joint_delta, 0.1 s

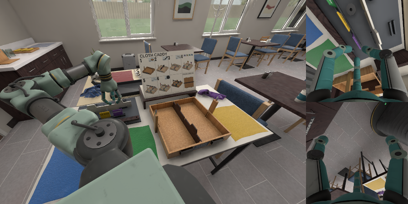R joints -3 126 5 120 -83 88 92, 335 -406 241, 0 0 -100, 0 100 0, 142, tips 0 -82 147, 71 41 147, -71 41 147. L joints 89 125 -79 113 -128 123 21, 121 617 142, 0 -1 -100, 27 96 0, 30, tips 0 23 147, 20 -11 147, -20 -12 146. Torso joints 351. Base. Head 58 40. Camera 67 73 546, 40 65 -64, 85 -53 0

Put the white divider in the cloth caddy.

R499500500500500500500500 L482539482412511458396501t500499500i500500500m500500500 B500500500
